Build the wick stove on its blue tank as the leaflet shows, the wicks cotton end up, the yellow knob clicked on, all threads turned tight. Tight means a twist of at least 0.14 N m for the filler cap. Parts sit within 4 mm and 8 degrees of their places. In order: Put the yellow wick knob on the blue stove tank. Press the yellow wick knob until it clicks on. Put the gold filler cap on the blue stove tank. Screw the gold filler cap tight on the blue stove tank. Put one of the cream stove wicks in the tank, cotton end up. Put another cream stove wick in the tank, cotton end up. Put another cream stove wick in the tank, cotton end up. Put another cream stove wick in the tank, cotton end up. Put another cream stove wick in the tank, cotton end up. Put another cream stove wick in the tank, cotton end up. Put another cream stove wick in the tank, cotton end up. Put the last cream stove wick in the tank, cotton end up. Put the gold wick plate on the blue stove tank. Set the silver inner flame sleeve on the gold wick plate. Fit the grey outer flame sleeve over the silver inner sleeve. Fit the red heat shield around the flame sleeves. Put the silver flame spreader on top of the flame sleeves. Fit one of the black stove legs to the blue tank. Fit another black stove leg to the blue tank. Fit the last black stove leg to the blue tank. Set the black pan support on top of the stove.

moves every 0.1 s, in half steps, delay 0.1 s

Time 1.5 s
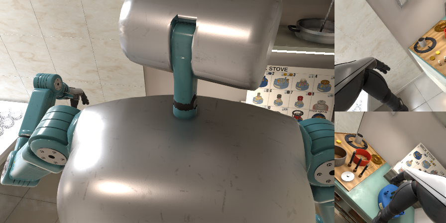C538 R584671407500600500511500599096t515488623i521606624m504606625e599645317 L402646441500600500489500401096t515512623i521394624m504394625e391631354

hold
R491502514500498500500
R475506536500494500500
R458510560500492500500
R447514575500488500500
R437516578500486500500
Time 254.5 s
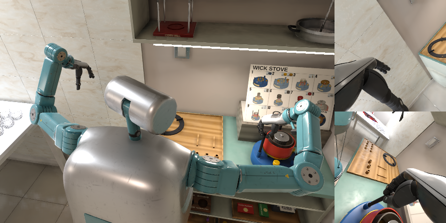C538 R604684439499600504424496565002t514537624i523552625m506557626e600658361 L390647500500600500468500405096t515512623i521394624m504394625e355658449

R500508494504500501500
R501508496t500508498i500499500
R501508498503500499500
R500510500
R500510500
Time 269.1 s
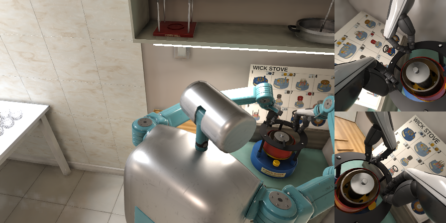C538 R643682445499600494484506599001t515538625i526554626m507555625e633656360 L614682457498600494423495437001t515463624i522447626m504446625e527655460

R500472500t499499500i500502500m500502500 L500470500t500501500i499498500m500497500
R498450499t500498499i500502499m500502499 L499446497t500502500i500498500m500497500e499452502
R496434494t500493500i500507500m500507500 L492428493t500506500i500492500m500493500e497440503
R493428485t500488500i499512500m500512500 L479422487t500511500i500487500m500488500
R482434460t500486500i499513500m500513500 L454436467t500513500i500485500m500487500
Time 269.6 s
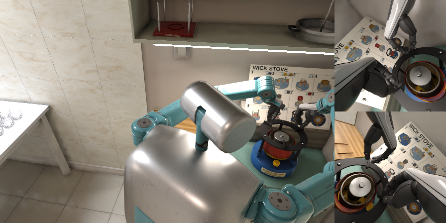C538 R643672445498600494484506599009t515535624i526559625m507559625e633651362 L613672456499600494423495437009t515466625i520442626m503442625e527647460

R471446435i499509500 L433452454t500509500m500490500e467468529
R470464433i499505500m499505500 L433468454i501495500e460454531
R476476447 L445480462e464454524
R486490472 L469492479m501499500e479470512
Le492490504
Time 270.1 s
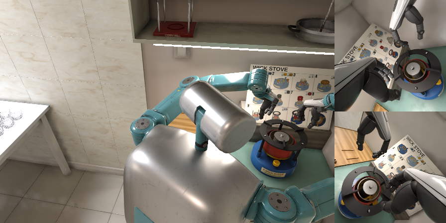C538 R637660431499600494484506599036t515521624i524572625m506572625e637648351 L599660446499600495423496437035t515478625i521428626m503428625e520637466

hold
hold
hold
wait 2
R499498502
hold
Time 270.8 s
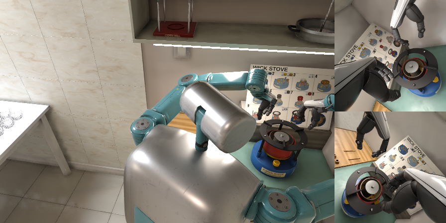C538 R637659430498600494484506599037t514521624i524572625m506573625e637648351 L598659445499600494423495437036t515479625i521428626m504427625e519635466

hold
hold
hold
hold
hold
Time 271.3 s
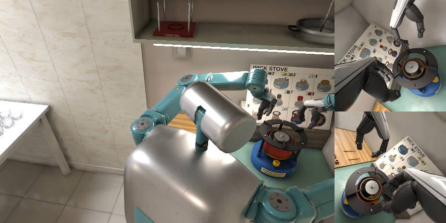C538 R636659430498600494484506599037t514521624i524572625m506573625e637648351 L598660445498600494423495437036t515479625i521428626m504427625e519635466

hold
hold
hold
hold
hold
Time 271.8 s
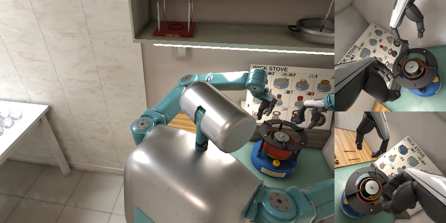C538 R636659430498600494484506599037t514521624i524572625m506573625e637648351 L598660445498600494423495437036t515479625i521428626m504427625e519635466

done
